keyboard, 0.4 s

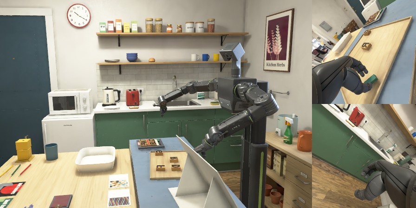R 52 516 2433, 2 99 14, 11 -14 98, 38, tips 13 14 104, 20 64 105, 5 64 105, -9 34 55, -18 33 50. L 228 562 1376, 0 100 0, 91 0 -41, 24, tips 13 -21 104, 20 -58 105, 5 -58 105, -8 -34 55, -18 -33 50. Base. Camera 610, 0 16 99, 100 1 0

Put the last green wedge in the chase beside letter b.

L> f11 s1 x1
